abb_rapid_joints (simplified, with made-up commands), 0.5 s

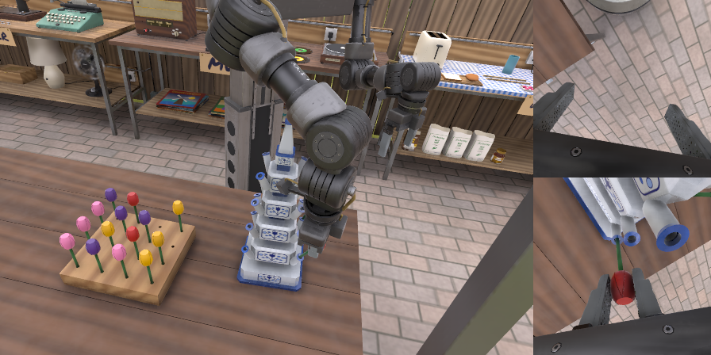R joints 70 24 -103 43 -65 16 82, 580 -307 184, -12 20 -97, -48 85 24, 26. L joints 10 -3 -20 104 0 -114 20, 440 125 222, 0 0 -100, 0 100 0, 110. Torso joints 934. Camera 882 -688 691, -64 50 -59, 57 82 7
T_ROB_R: MoveAbsJ [70.0,24.4,-103.1,43.3,-64.5,16.0,81.9], v10, fine, tool0;
T_ROB_R: g_MoveTo 25.7;
T_ROB_L: MoveAbsJ [9.7,-3.5,-19.9,103.9,0.1,-114.2,20.1], v10, fine, tool0;
T_ROB_L: g_MoveTo 110.0;
Set_torso [933.7];

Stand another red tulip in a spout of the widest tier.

T_ROB_R: MoveAbsJ [68.8,24.6,-102.9,43.4,-63.6,15.5,81.8], v30, fine, tool0;
T_ROB_R: g_MoveTo 42.7;
